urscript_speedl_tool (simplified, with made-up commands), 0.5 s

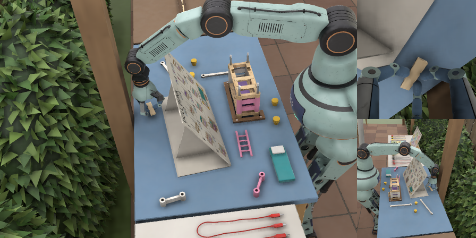R -229 1143 1181, 4 100 2, -95 5 -30, 20, tips 0 -23 132, 12 9 131, -14 10 131. Base. Camera 1164, -7 71 70, 100 10 0

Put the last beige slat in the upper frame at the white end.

speedl(in_tool([0.000, -0.013, -0.216, 0.00, 0.00, 0.00]), a=5)
rq_move(246)
set_thumb([0.000, 0.000, 0.000])
set_index([0.002, -0.004, 0.000])
set_middle([0.000, 0.000, 0.000])
set_base([0.000, 0.000, 0.000])
